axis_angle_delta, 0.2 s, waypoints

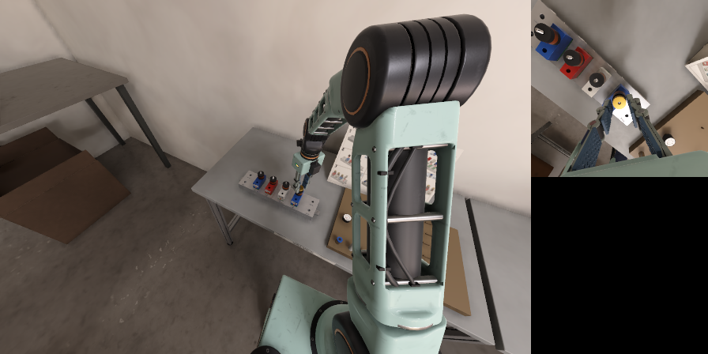R 462 209 98, 0 1 -100, 80 -60 0, 32. Base. Head 24 50. Camera -10 166 694, 59 26 -77, 40 -92 0

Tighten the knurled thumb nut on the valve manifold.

position: 0.0 0.0 0.0; rotation: -0.03 -0.01 1.00 17.5; gripper: 3.9
base: 0.0 0.0 0.0
